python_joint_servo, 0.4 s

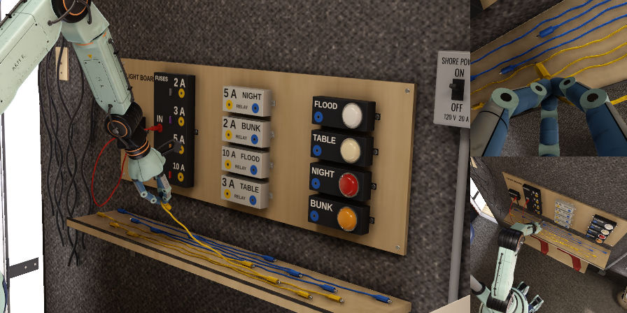R joints -25 30 110 74 -5 80, 527 246 133, 50 20 -84, -55 -68 -49, 0, tips 0 -3 147, 5 5 148, -6 4 148. Torso joints 246. Base. Camera -320 -1475 583, 52 84 -18, 85 -52 2
arm.servo_j([-0.431, 0.523, 1.922, 1.298, -0.085, 1.404])
arm.gripper.move(0.000)
arm.move_thumb(0.000, -0.003, 0.147)
arm.move_index(0.005, 0.005, 0.148)
arm.move_middle(-0.006, 0.004, 0.148)
torso.move(0.246)
base.move(0.000, 0.000, 0.000)

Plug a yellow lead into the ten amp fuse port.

arm.servo_j([-0.661, 0.559, 2.017, 0.948, -0.637, 2.098])
arm.gripper.move(0.070)
arm.move_thumb(0.000, 0.037, 0.108)
arm.move_index(-0.040, -0.023, 0.087)
arm.move_middle(0.040, -0.023, 0.086)
